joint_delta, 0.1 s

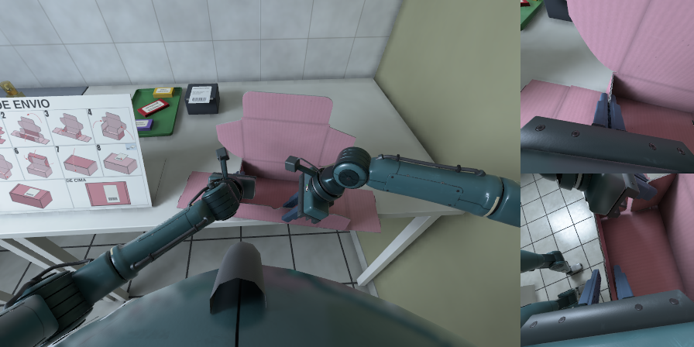R joints 54 47 -80 108 71 -54 -21, 417 -94 885, 12 48 -87, 98 -20 2, 24. L joints 30 17 -60 91 -10 -57 58, 551 24 874, 80 -16 -57, -19 -98 0, 2. Torso joints 471. Base. Head -4 49. Camera 105 -5 1396, 65 -4 -76, -6 -100 0

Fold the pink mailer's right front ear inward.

R517553518554521477515500 L498498498485506509502498 B500500500 E500499
